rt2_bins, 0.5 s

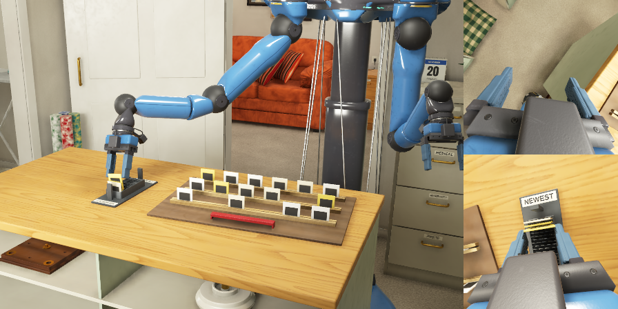R 609 -621 72, 44 6 -89, -11 -99 -12, 49. L 411 343 147, 45 17 -88, 36 -93 0, 94. Base. Camera 1997 205 629, -91 -30 -30, -31 95 1

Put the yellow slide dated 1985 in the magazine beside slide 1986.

0 129 133 112 104 131 128 135 128 128 128 128 128 128 0 128 128 128
